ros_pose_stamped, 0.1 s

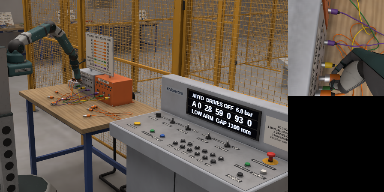R 671 211 981, 50 53 -68, -34 -60 -72, 5, tips 8 31 123, 16 58 125, 6 45 63. Base. Camera -905 -2778 1824, 58 76 -28, 80 -60 2
pose: {position: {x: 0.6706, y: 0.2110, z: 0.9813}, orientation: {x: -0.878, y: 0.266, z: -0.175, w: 0.357}}
gripper: {position: 0.0051}
thumb: {thumb_x: 0.0081, thumb_y: 0.0312, thumb_z: 0.1234}
index: {index_x: 0.0159, index_y: 0.0576, index_z: 0.1247}
middle: {middle_x: 0.0065, middle_y: 0.0451, middle_z: 0.0629}
base: {forward: 0.0000, left: 0.0000, turn_left: 0.000}

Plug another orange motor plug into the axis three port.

pose: {position: {x: 0.6701, y: 0.2111, z: 0.9808}, orientation: {x: -0.877, y: 0.267, z: -0.174, w: 0.359}}
gripper: {position: 0.0000}
thumb: {thumb_x: 0.0159, thumb_y: 0.0566, thumb_z: 0.1143}
index: {index_x: 0.0208, index_y: 0.0349, index_z: 0.1141}
middle: {middle_x: 0.0065, middle_y: 0.0452, middle_z: 0.0629}
